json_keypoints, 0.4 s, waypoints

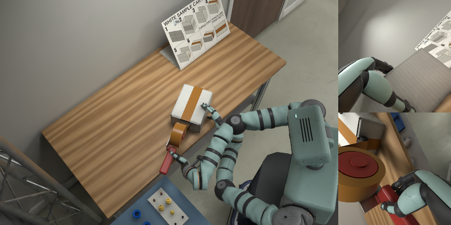R 606 67 130, 95 -29 8, -3 -35 -94, 17, tips 16 23 105, 20 55 106, 4 50 104. L 535 -232 66, 81 -38 -45, -41 19 -89, 78, tips 13 6 105, 18 -84 105, 4 -85 105. Base. Camera 387 535 1419, 21 -45 -87, -93 -36 -4
{"right": {"points": [491.3, 102.3, 120.9, 606.3, 73.8, 147.7, 605.2, 60.9, 112.9], "thumb": [16.3, 22.5, 104.6], "index": [19.8, 54.8, 105.6], "middle": [4.3, 49.8, 103.6]}, "left": {"points": [438.1, -186.3, 120.1, 514.8, -222.7, 22.1, 554.9, -241.5, 109.5], "thumb": [12.8, 6.0, 104.6], "index": [18.0, -84.4, 105.5], "middle": [3.6, -84.6, 105.2]}, "base": [0.0, 0.0, 0.000]}

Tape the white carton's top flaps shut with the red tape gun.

{"right": {"points": [493.2, 99.3, 108.0, 607.9, 68.4, 128.6, 607.2, 60.3, 108.0], "thumb": [5.3, 49.8, 92.6], "index": [17.5, 34.8, 97.7], "middle": [4.5, 47.9, 102.6]}, "left": {"points": [439.8, -186.3, 116.5, 518.5, -223.4, 24.1, 553.5, -239.6, 97.6], "thumb": [12.8, 6.0, 104.0], "index": [16.0, -73.4, 107.1], "middle": [2.8, -74.9, 106.2]}, "base": [-0.2, -0.1, 0.000]}
